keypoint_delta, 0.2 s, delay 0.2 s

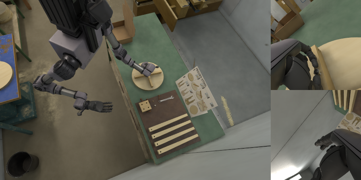R -160 1035 323, 56 -83 -7, 81 56 -18, 96, tips 15 -12 123, 26 105 124, 5 106 125, -16 106 122, -40 102 103. L 196 1482 899, 0 100 0, 35 0 -94, 8, tips 15 -30 108, 22 -62 109, 5 -43 74, -11 -40 66, -27 -37 59. Base. Camera 2409, 5 92 40, 100 -5 0

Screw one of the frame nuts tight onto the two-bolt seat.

R500500500t500500500r500500500 L501499499497501505501501496t500496500i500503500m500500500r500500500l500500500 B500500500
